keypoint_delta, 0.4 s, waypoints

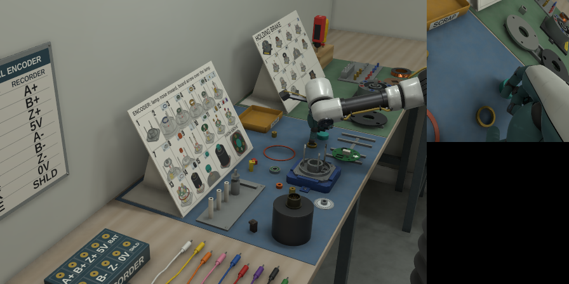R 316 769 1505, 0 100 0, 32 0 95, 28, tips 16 17 107, 16 76 108, 6 43 74, -10 40 66, -21 39 60. Base. Camera 797, 0 46 89, 100 0 0

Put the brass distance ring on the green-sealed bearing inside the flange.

R499534498499500496502500505t500500500i500500500m500500501r500500500l500500500 B500500500
